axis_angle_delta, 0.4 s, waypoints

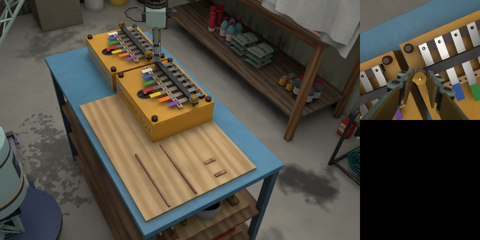R 857 26 183, 0 -1 -100, -52 -86 0, 31. Base. Camera 207 -1215 1072, 39 62 -68, 86 -51 3

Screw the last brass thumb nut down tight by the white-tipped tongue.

position: 0.0 0.2 0.0; rotation: 0.00 0.00 -1.00 41.3; gripper: 2.2
base: 0.0 0.0 0.0
